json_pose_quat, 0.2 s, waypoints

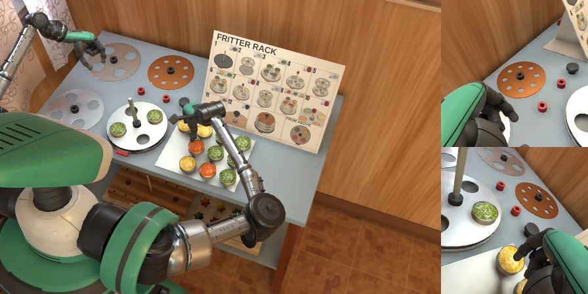R 536 -35 65, -12 12 -99, 72 69 0, 42, tips 15 8 125, 15 85 126, 6 44 74, -10 40 66, -22 39 59. L 591 338 154, -17 -37 -91, -91 42 0, 20, tips 15 -22 124, 15 -71 126, 6 -44 75, -10 -40 67, -21 -39 60. Base. Camera -187 -507 1213, 51 25 -83, 43 -90 -1
{"right": {"position": [0.536, -0.035, 0.065], "rotation": [0.077, -0.390, -0.917, -0.033], "gripper": 0.042, "thumb": [0.015, 0.008, 0.125], "index": [0.015, 0.085, 0.126], "middle": [0.006, 0.044, 0.074], "ring": [-0.010, 0.040, 0.066], "little": [-0.022, 0.039, 0.059]}, "left": {"position": [0.591, 0.338, 0.154], "rotation": [0.175, 0.525, -0.825, 0.111], "gripper": 0.020, "thumb": [0.015, -0.022, 0.124], "index": [0.015, -0.071, 0.126], "middle": [0.006, -0.044, 0.075], "ring": [-0.010, -0.040, 0.067], "little": [-0.021, -0.039, 0.060]}, "base": [0.000, 0.000, 0.000]}

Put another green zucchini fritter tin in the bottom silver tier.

{"right": {"position": [0.525, -0.091, 0.064], "rotation": [0.083, -0.364, -0.927, -0.032], "gripper": 0.041, "index": [0.015, 0.086, 0.126], "ring": [-0.010, 0.041, 0.066], "little": [-0.021, 0.039, 0.060]}, "left": {"rotation": [0.174, 0.525, -0.825, 0.110], "ring": [-0.011, -0.040, 0.066]}}
